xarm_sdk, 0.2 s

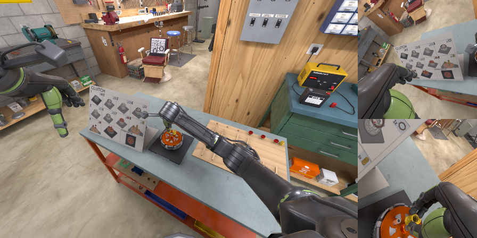R 597 -74 143, 1 0 -100, 98 -19 1, 11, tips 15 33 124, 24 57 125, 6 60 125, -10 43 56, -22 42 51. L 424 194 426, 0 -1 -100, -100 0 0, 96, tips 15 12 123, 21 -106 124, 4 -106 125, -13 -107 122, -28 -104 102. Base. Camera 105 -17 656, 72 -17 -67, -22 -97 0
right.set_servo_cartesian([596.6, -74.4, 142.8, 179.6, -0.3, 79.3])
right.set_gripper_position(95)
right.move_thumb(14.5, 32.5, 123.6)
right.move_index(24.0, 56.8, 124.9)
right.move_middle(5.9, 59.7, 124.9)
right.move_ring(-10.1, 42.9, 55.9)
right.move_little(-22.0, 41.8, 50.8)
left.set_servo_cartesian([424.1, 194.2, 426.3, 179.8, -0.3, -90.0])
left.set_gripper_position(850)
left.move_thumb(15.0, 12.0, 123.1)
left.move_index(21.1, -105.6, 124.2)
left.move_middle(4.0, -106.2, 125.3)
left.move_ring(-12.6, -106.9, 121.5)
left.move_little(-28.2, -104.4, 102.2)
base.move(0.0, 0.0, 0.0)

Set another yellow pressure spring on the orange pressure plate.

right.set_servo_cartesian([594.2, -57.0, 139.7, 179.7, -0.3, 79.4])
right.set_gripper_position(0)
right.move_thumb(14.5, 39.1, 121.7)
right.move_index(23.3, 54.0, 123.9)
right.move_middle(5.8, 55.6, 123.1)
right.move_ring(-10.3, 43.1, 55.7)
right.move_little(-21.7, 41.8, 50.7)
left.set_servo_cartesian([424.0, 194.5, 426.3, 179.8, -0.3, -90.0])
base.move(0.0, -0.1, 0.0)
